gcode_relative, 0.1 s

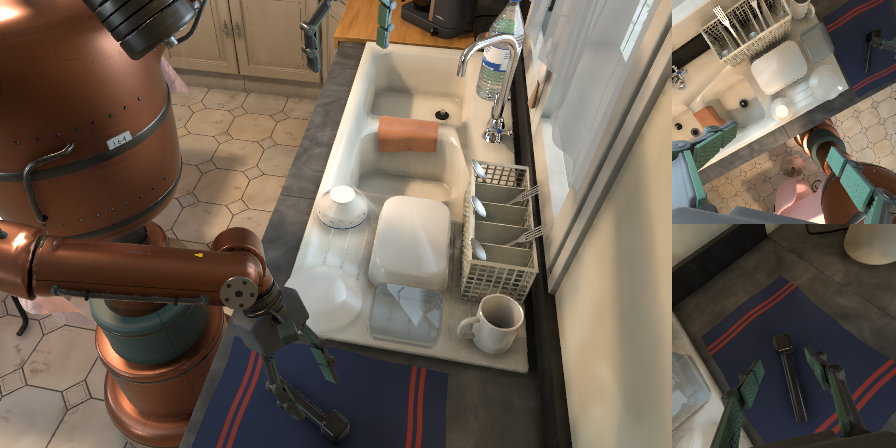R 675 149 86, 48 13 -87, 27 -96 0, 73. L 316 466 417, 0 0 -100, 0 -100 0, 138. Camera 1014 -28 882, -57 38 -73, 56 83 0

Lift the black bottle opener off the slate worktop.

T1 G91 G1 X7.2 Y1.5 Z-10.4 A0.3 B-0.2 C0.0 S65.6
